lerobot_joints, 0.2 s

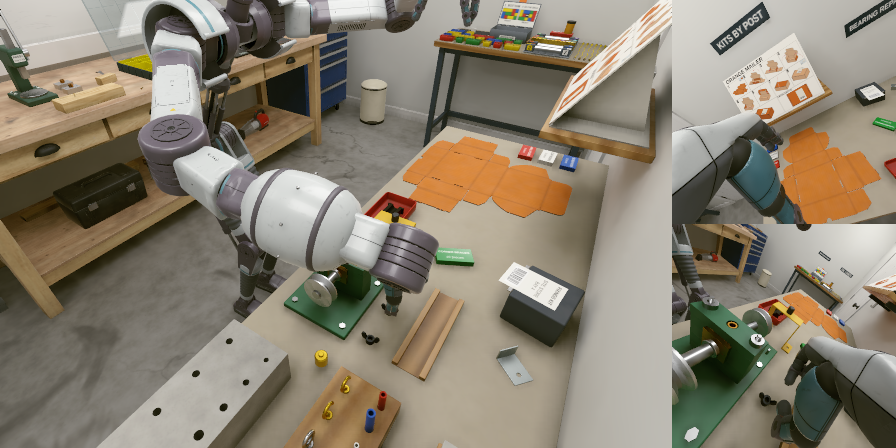R joints 97 53 -78 53 120 -85 -94, 784 -497 59, 1 0 -100, 0 100 0, 14, tips 24 34 133, 26 83 135, 8 54 93. L joints 110 43 -48 115 68 -111 57, 659 164 462, 0 0 -100, -100 0 0, 119, tips 22 14 152, 30 -130 154, 6 -130 154. Torso joints 480. Base. Camera 876 -1007 656, -32 71 -63, 91 42 0
{"right_j1.pos": 97.4, "right_j2.pos": 53.2, "right_j3.pos": -77.7, "right_j4.pos": 53.4, "right_j5.pos": 119.8, "right_j6.pos": -85.4, "right_j7.pos": -93.9, "right_grip.pos": 12, "right_thumb_x.pos": 24.1, "right_thumb_y.pos": 33.8, "right_thumb_z.pos": 133.5, "right_index_x.pos": 25.8, "right_index_y.pos": 82.9, "right_index_z.pos": 135.3, "right_middle_x.pos": 8.4, "right_middle_y.pos": 54.5, "right_middle_z.pos": 92.6, "left_j1.pos": 109.9, "left_j2.pos": 42.6, "left_j3.pos": -48.0, "left_j4.pos": 114.6, "left_j5.pos": 67.9, "left_j6.pos": -111.5, "left_j7.pos": 57.1, "left_grip.pos": 100, "left_thumb_x.pos": 21.5, "left_thumb_y.pos": 13.6, "left_thumb_z.pos": 151.9, "left_index_x.pos": 29.9, "left_index_y.pos": -129.6, "left_index_z.pos": 153.6, "left_middle_x.pos": 5.8, "left_middle_y.pos": -130.1, "left_middle_z.pos": 154.5, "t1.pos": 480.4, "forward.pos": 0.0, "left.pos": 0.0, "turn_left.pos": 0.0}

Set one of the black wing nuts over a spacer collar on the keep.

{"right_j1.pos": 96.0, "right_j2.pos": 54.3, "right_j3.pos": -77.4, "right_j4.pos": 55.5, "right_j5.pos": 119.9, "right_j6.pos": -83.8, "right_j7.pos": -93.3, "right_grip.pos": 12, "right_thumb_x.pos": 24.2, "right_thumb_y.pos": 33.6, "right_thumb_z.pos": 133.9, "right_index_x.pos": 25.7, "right_index_y.pos": 82.8, "right_index_z.pos": 135.7, "right_middle_x.pos": 8.3, "right_middle_y.pos": 54.5, "right_middle_z.pos": 93.1, "left_j1.pos": 109.9, "left_j2.pos": 42.6, "left_j3.pos": -48.0, "left_j4.pos": 114.6, "left_j5.pos": 67.9, "left_j6.pos": -111.5, "left_j7.pos": 57.1, "left_grip.pos": 100, "left_thumb_x.pos": 21.5, "left_thumb_y.pos": 13.6, "left_thumb_z.pos": 151.9, "left_index_x.pos": 29.9, "left_index_y.pos": -129.6, "left_index_z.pos": 153.6, "left_middle_x.pos": 5.8, "left_middle_y.pos": -130.1, "left_middle_z.pos": 154.5, "t1.pos": 480.4, "forward.pos": -0.1, "left.pos": 0.0, "turn_left.pos": 0.0}
